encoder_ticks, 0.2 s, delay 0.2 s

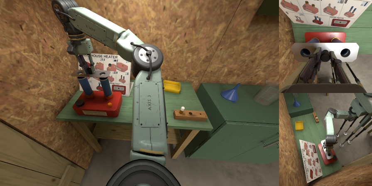R joints 4 116 -80 68 -69 109 -111, 697 317 1081, 0 0 -100, 1 -100 0, 25. Torso joints 619. Base. Head 5 43. Camera 239 8 1354, 73 6 -68, 9 -100 0
2093,3368,1142,2817,1266,3284,787,25,619,0,0,2048,2104,2533

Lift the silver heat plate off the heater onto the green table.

2258,3379,1230,3004,1326,3287,842,15,619,0,0,2048,2105,2533
